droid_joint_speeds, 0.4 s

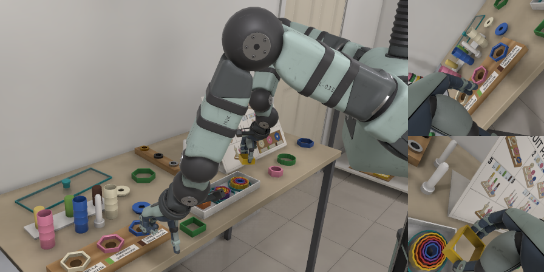R joints 109 36 27 124 69 34 62, 377 -357 118, 1 1 -100, 42 -91 -1, 40, tips 12 13 104, 20 65 105, 5 65 105, -8 36 47. L joints 121 14 -3 109 -22 16 -46, 500 195 147, -1 -1 -100, -86 51 0, 81, tips 12 9 104, 20 -87 105, 5 -88 105, -8 -34 55. Torso joints 806. Base. Camera 279 875 681, 19 -91 -38, -97 -22 5

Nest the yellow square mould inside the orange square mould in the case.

[0.00, -0.46, 0.26, -0.14, -0.10, -0.07, -0.41, 0.68, 0.000, 0.000, 0.000, 0.000, 0.000, 0.000, 0.000, 0.000, 0.000, 0.000, 0.000, 0.000, 0.00, 0.00, 0.00, 0.00, 0.00, 0.00, 0.00, 0.00, 0.000, 0.000, 0.000, 0.000, 0.000, 0.000, 0.000, 0.000, 0.000, 0.000, 0.000, 0.000, 0.000, 0.000, 0.000, 0.000]
